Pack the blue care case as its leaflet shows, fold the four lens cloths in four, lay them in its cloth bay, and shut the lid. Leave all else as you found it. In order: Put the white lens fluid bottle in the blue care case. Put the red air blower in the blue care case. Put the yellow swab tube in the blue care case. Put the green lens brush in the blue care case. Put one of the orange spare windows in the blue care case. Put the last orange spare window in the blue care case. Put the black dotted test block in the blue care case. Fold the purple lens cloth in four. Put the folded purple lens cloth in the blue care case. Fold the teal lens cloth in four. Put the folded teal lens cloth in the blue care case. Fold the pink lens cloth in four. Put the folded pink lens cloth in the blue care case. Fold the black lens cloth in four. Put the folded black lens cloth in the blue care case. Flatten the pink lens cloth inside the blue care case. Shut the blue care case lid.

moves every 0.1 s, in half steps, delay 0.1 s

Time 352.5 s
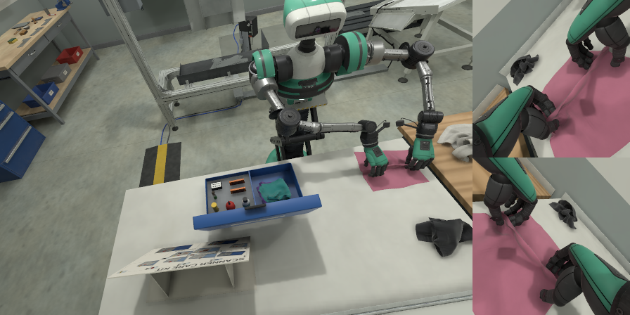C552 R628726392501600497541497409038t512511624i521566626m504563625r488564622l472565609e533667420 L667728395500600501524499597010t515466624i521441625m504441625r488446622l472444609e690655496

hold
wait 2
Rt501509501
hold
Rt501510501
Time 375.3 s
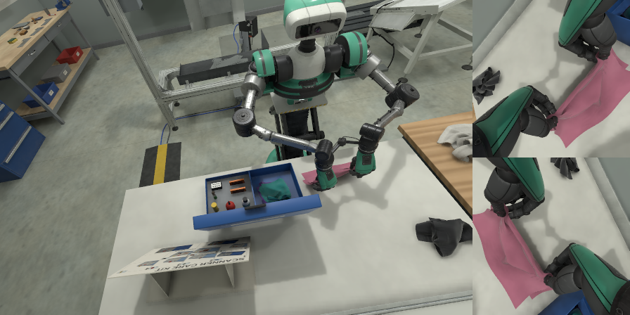C552 R564716373474590534556543429000t515537624i521549625m504548625r487547622l472549609e489658416 L602717386500590543500457590000t516459623i521445625m504445625r488449622l473447609e661674447

R509518474 L510520475
R508520475 L509520477
R508520475 L509522477
R507522478 L508520475
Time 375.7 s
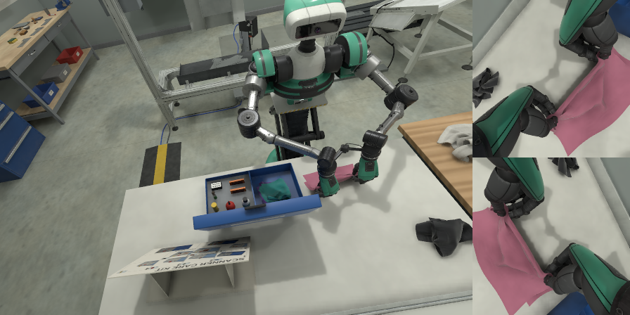C552 R565720368474590534556543429000t515537624i521549625m504548625r487547622l472549609e493659415 L604722380500590543500457590000t516459623i521445625m504445625r488449622l472447609e659675446

R507522478 L507520478
R506518482 L506516482
R504512486 L504514486
R502506493 L503508492
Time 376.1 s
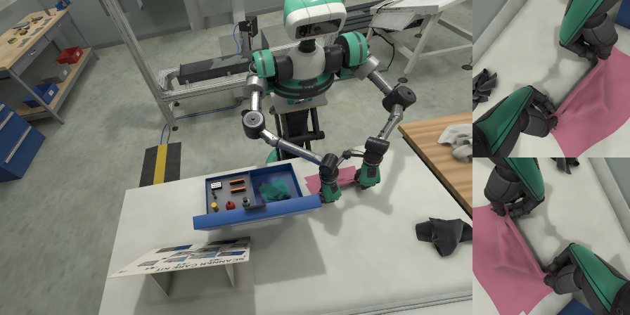C552 R567724364474590534556543429000t515537624i521549625m504548625r487547622l472549609e498661415 L605725376500591542500458591000t516459623i521445625m504445625r488449622l473447609e657675445

R500502497
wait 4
L498498501
hold
hold
L500498500
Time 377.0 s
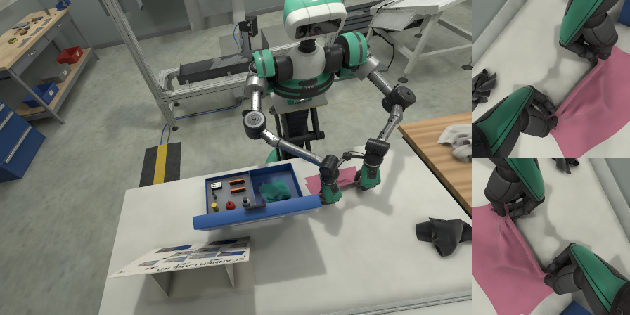C552 R567725364474591533556542429000t515537624i521549625m504548625r487547622l472549609e498661415 L605725376500591542500458591000t516459623i521445625m504445625r488449622l473447609e657675445

hold
R502498499i499492497 L502498499m500502499
R502498493t501505498i500502500m500506501r499509501l497508502 L502498493t500501499i500498500m500495500r499492501l498492502
R504496486t500486500i501520502m500521502r498524502l497524502 L504496486t500518502i500483502m500486501r499479501l498483502
R506492482t500474500i500530501m500530501r500530501l500532500 L506492482t499530502i500478501m500476501r500468500l499473501
R508490482t500473500i500528499r500527499 L506490482t499528501i500476500r501477499
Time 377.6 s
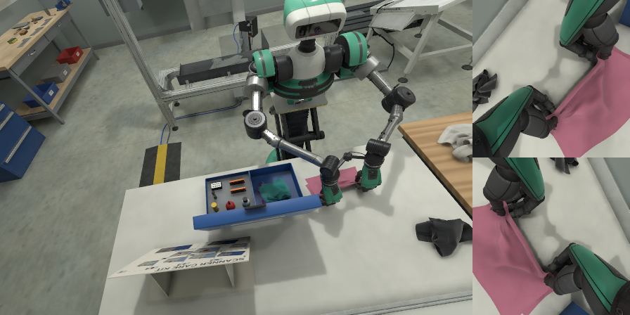C552 R567724362474591533556542429014t515531624i521559627m504561626r486563624l469565612e500661415 L606725374500591542500458591018t516468624i521435626m504435625r487435623l470434611e656675444

R507486483m500513499r502514498l501513498 L507486483t500516500m500485500r501488499l501488499
R505484488i500508499m500509499r501507498l502507499 L505486488r500496499l502492498
R501484492497500500500t500498500 L503484492497500500500
R500486497495500497500r500502500 L502484499494500500500
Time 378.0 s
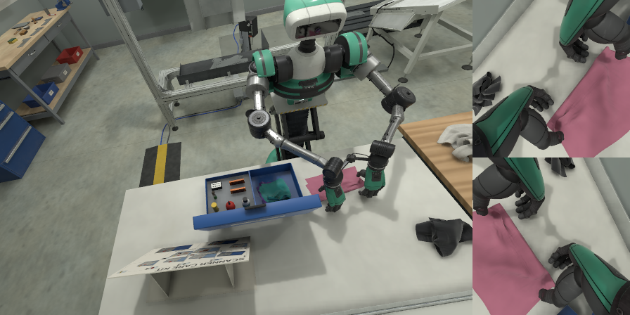C552 R569722359474591534556542429058t515510624i521583626m504582625r488584621l472586610e503659414 L607723371500591542500458591059t515490624i521416625m504417626r487416622l472415610e655673443

R498484501493500495500i500501500 L501484502492500499500
R498484504493500495500 L500486506492500499500
R498486507493500495500 L499486508493498501500
R498486507493502495500 L499486508493498501500
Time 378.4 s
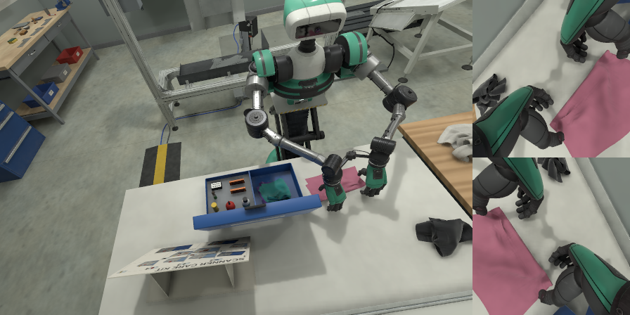C552 R569719359477593529557537427060t515509624i521584626m504584625r487585622l473587610e498658414 L607720371500593537499463593060t515491624i521416625m504416626r487416621l473413609e657673444

R497486505493502495500 L501486507492500499500
R497486505495500494500 L500486506492500499500
R498486507495500494500 L500486506492500499500
R498486507493502495500 L501486507493498501500
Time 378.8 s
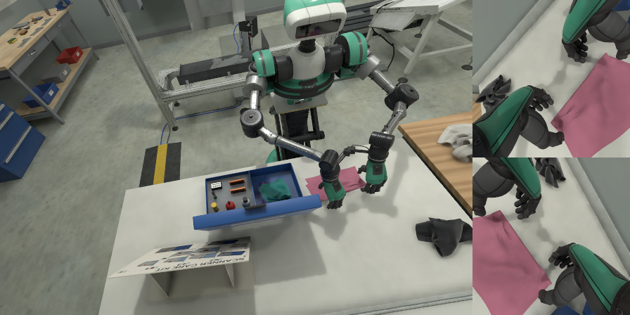C552 R568716360481595525558532425060t515509624i521584626m504584625r487585622l473587610e494658415 L607717372500595532499468595060t515491624i521416625m504416626r487416621l473413609e660673446

R498486507493502495500 L499486508493498501500
R495488507493500495500 L501486507492500499500
R495492510493504495500 L505486509492500499500
R493496514492508497500 L510488512493502501500
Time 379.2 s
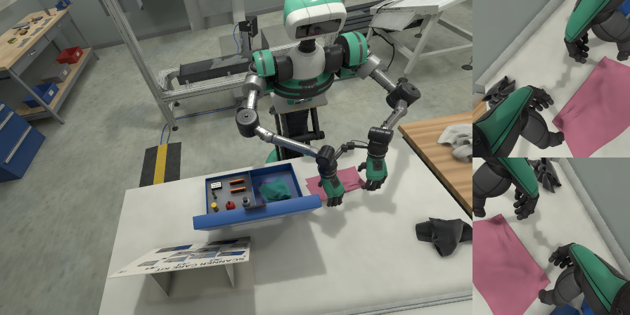C552 R568713361484597521558526423060t515509624i521584626m504584625r487585622l473587610e489657416 L607714373500597526498474597060t515491624i521416625m504416626r487416621l473413609e662673449

R492500518490510495500 L514490517493504501500
R490500522488510495500 L517490520492504499500
R490500525486512493500 L518490521490504501500
R490498525486512493500 L520488523490504501500
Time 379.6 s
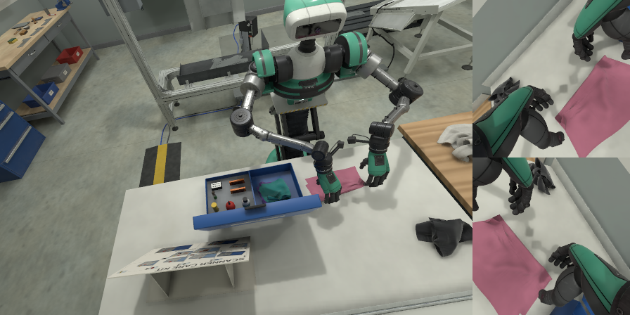C552 R566713364489598514553518417060t515509624i521584626m504584625r487585622l473587610e482658419 L610712377500598520500480598060t515491624i521416625m504416626r487416621l473413609e668673454

R491500523488512492500 L521488521491504502500e532488531
R491500523489512494500 L520488520493504501500
R490502525488512495500 L520488520492504499500
R488500523486512493500 L518488521490504501500
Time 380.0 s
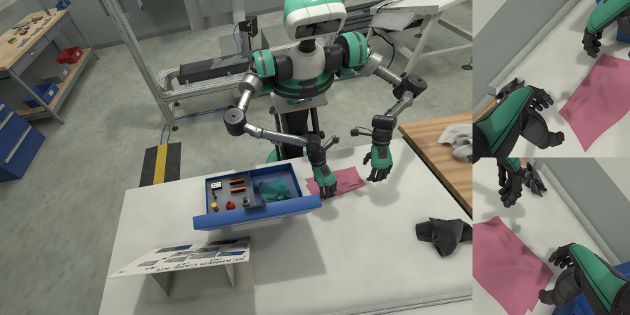C552 R564713369495600506546507412060t515509624i521584626m504584625r487585622l473587610e475659422 L614710381500599514503486599060t515491624i521416625m504416626r487416621l473413609e674671460

R488500523486512493500 L518488521490502501500
R491500523488512495500 L518488521490502501500
R491502523488512495500 L517490520493504501500
R491500523488512495500 L518490518493504501500
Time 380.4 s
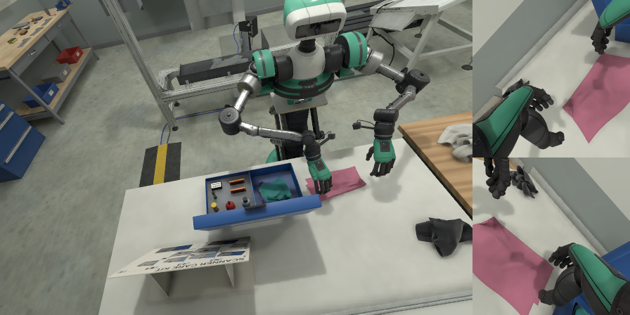C552 R562714373500600496538497408060t515509624i521584626m504584625r487585622l473587610e471661425 L618708385500600507505493600060t515491624i521416625m504416626r487416621l473413609e679669467

R491500521489510494500 L516490518493504501500
R493500519490510495500 L513492518493502501500
R493500514492508497500 L510492512494502500500
R498500510495504497500 L509494508
